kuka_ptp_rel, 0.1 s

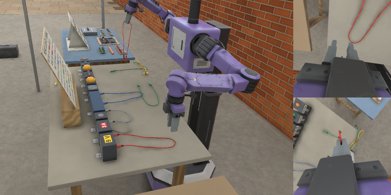R joints 100 110 115 123 -34 -142 109, 323 -514 1154, 23 -21 -95, -69 -72 0, 3. L joints 127 109 58 108 -60 -119 43, 358 549 948, 0 0 -100, 2 -100 0, 30. Torso joints 763. Base. Camera 744 1380 1569, -27 -84 -47, -96 28 5

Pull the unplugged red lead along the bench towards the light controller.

R: GRIP(0.0)
